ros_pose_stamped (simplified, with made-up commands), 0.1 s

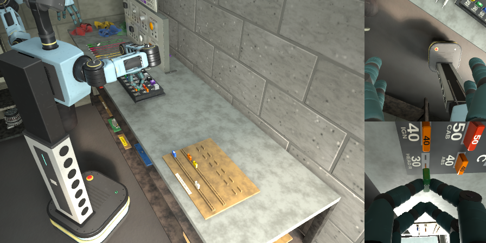R 420 -168 947, -19 -42 -89, 87 -50 4, 1, tips 19 -7 130, 19 10 131, -19 4 130, -19 -5 130. L 401 272 1261, 0 0 -100, 0 -100 0, 112, tips 19 66 131, 19 -66 131, -19 -66 131, -19 66 131. Base. Camera -679 -1098 1828, 68 39 -63, 51 -86 1
right_pose: {position: {x: 0.4199, y: -0.1681, z: 0.9474}, orientation: {x: 0.843, y: 0.484, z: -0.193, w: 0.135}}
right_gripper: {position: 0.0012}
right_thumb: {thumb_x: 0.0188, thumb_y: -0.0069, thumb_z: 0.1303}
right_index: {index_x: 0.0186, index_y: 0.0105, index_z: 0.1309}
right_middle: {middle_x: -0.0186, middle_y: 0.0042, middle_z: 0.1297}
right_ring: {ring_x: -0.0186, ring_y: -0.0048, ring_z: 0.1297}
left_pose: {position: {x: 0.4015, y: 0.2716, z: 1.2610}, orientation: {x: 1.000, y: 0.000, z: -0.001, w: 0.000}}
left_gripper: {position: 0.1117}
left_thumb: {thumb_x: 0.0186, thumb_y: 0.0661, thumb_z: 0.1310}
left_index: {index_x: 0.0186, index_y: -0.0661, index_z: 0.1310}
left_middle: {middle_x: -0.0186, middle_y: -0.0661, middle_z: 0.1310}
left_ring: {ring_x: -0.0186, ring_y: 0.0661, ring_z: 0.1310}
base: {forward: 0.0000, left: 0.0000, turn_left: 0.000}

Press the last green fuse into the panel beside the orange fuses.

right_pose: {position: {x: 0.4204, y: -0.1684, z: 0.9334}, orientation: {x: 0.842, y: 0.485, z: -0.193, w: 0.135}}
right_gripper: {position: 0.0000}
right_thumb: {thumb_x: 0.0188, thumb_y: 0.0222, thumb_z: 0.1111}
right_index: {index_x: 0.0186, index_y: -0.0344, index_z: 0.0909}
right_middle: {middle_x: -0.0186, middle_y: -0.0339, middle_z: 0.0933}
right_ring: {ring_x: -0.0186, ring_y: 0.0344, ring_z: 0.0932}
left_pose: {position: {x: 0.4017, y: 0.2716, z: 1.2609}, orientation: {x: 1.000, y: 0.000, z: -0.001, w: -0.001}}
